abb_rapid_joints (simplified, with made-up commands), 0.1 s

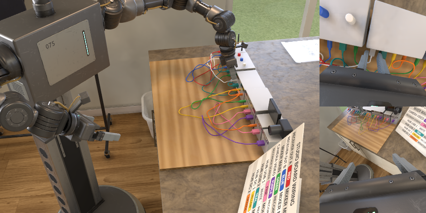R joints -49 131 42 129 -13 18 88, 433 -142 358, 4 75 -66, 100 -6 0, 110. L joints 62 82 -82 82 -58 -9 -48, 416 689 91, 18 14 -97, 68 -73 2, 25. Torso joints 915. Base. Camera 1078 -602 1028, -52 59 -62, 77 63 -6
T_ROB_R: MoveAbsJ [-49.4,131.1,42.0,129.4,-12.8,17.8,88.4], v10, fine, tool0;
T_ROB_R: g_MoveTo 110.0;
T_ROB_L: MoveAbsJ [61.7,81.7,-82.4,82.0,-58.4,-9.4,-48.0], v10, fine, tool0;
T_ROB_L: g_MoveTo 25.0;
Set_torso [914.8];
Set_base [0.0,0.0,0.0];

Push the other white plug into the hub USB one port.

T_ROB_L: MoveAbsJ [65.5,84.3,-79.3,86.1,-65.6,-10.1,-46.8], v300, fine, tool0;
Set_base [0.1,0.0,0.0];
